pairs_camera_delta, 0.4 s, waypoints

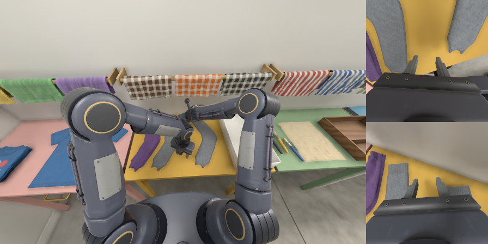R -5 -42 855, -36 0 93, 86 -38 33, 46. L -2 176 668, -1 66 75, 91 32 -28, 46. Base. Head -3 49. Camera 691, 0 -66 -75

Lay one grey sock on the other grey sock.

R: position x=+99 y=+10 z=+27 rotation rx=+0.0 ry=+0.1 rz=+0.0 | L: position x=+103 y=+12 z=+21 rotation rx=+0.0 ry=+0.1 rz=-0.1 | base forward=+0 left=+0 turn_left=+0.0 | head pan=-0.1 tilt=+0.0
